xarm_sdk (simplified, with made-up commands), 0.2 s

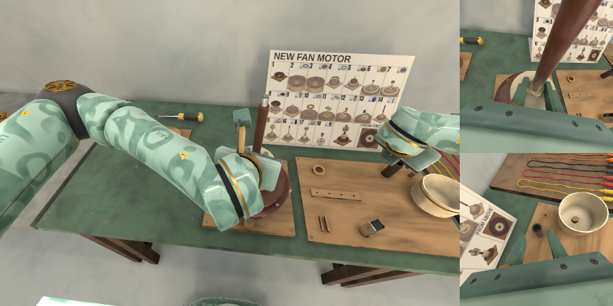R 517 -417 104, 34 -58 -74, -87 -50 -1, 42. L 435 -24 169, 78 -22 -59, -26 -96 0, 31. Base. Head 6 50. Camera 162 8 496, 64 6 -77, 10 -100 0
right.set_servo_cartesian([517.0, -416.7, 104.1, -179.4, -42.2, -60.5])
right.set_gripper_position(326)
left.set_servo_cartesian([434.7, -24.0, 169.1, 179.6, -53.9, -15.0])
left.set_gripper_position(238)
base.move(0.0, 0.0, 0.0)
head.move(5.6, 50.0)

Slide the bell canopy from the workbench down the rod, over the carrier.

right.set_servo_cartesian([516.9, -417.0, 103.9, -179.4, -42.2, -60.5])
left.set_servo_cartesian([433.5, -24.3, 167.4, 179.4, -53.6, -15.0])
left.set_gripper_position(162)
base.move(0.1, 0.0, 0.0)
head.move(5.7, 50.1)
